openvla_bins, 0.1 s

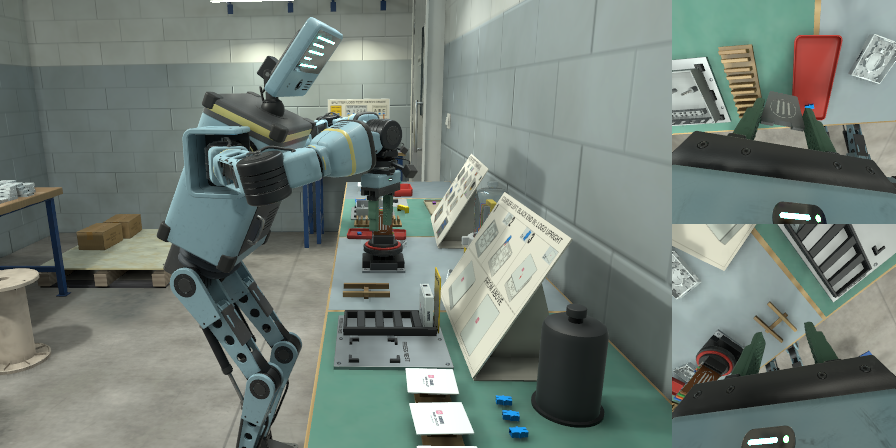R 107 -3 1254, 1 97 24, -54 21 -81, 56. L 163 -137 1921, 3 97 25, -35 25 -90, 53. Base. Camera 506, -1 -97 -24

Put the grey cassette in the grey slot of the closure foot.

128 128 128 128 128 128 130 126 127 106 128 143 132 101 128 128 128
